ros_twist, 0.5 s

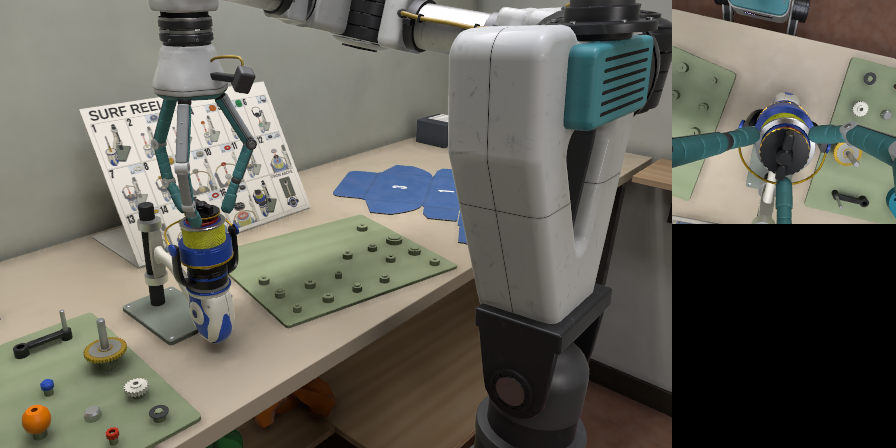R 401 153 205, 0 0 -100, 32 95 0, 50, tips 0 -31 199, 27 16 199, -27 16 199. Camera -204 550 486, 63 -67 -39, -73 -69 1

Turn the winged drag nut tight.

twist: {linear: {x: 0.000, y: 0.000, z: 0.000}, angular: {x: 0.00, y: 0.00, z: -0.37}}
gripper: {position: 0.025}
thumb: {thumb_x: 0.000, thumb_y: 0.014, thumb_z: 0.000}
index: {index_x: -0.014, index_y: -0.007, index_z: 0.000}
middle: {middle_x: 0.014, middle_y: -0.008, middle_z: 0.000}
